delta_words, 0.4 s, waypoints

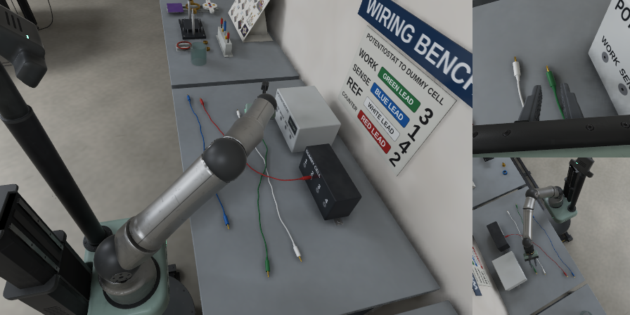R 133 736 896, 0 74 67, 100 0 0, 27. Base. Camera 796, 5 74 67, 100 -7 0

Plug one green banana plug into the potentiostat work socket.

R down 43 away 33 tipaway 0 B500500500
